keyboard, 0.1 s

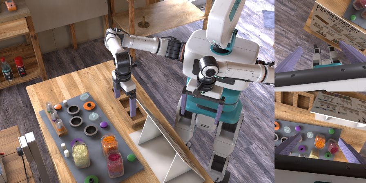R -65 1078 1043, 1 100 0, 53 0 -85, 128. L 247 1000 901, 0 100 0, -91 0 41, 128. Base. Camera 1374, -1 69 72, 100 1 0

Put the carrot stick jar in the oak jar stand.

R> a2 f5 s2 e4
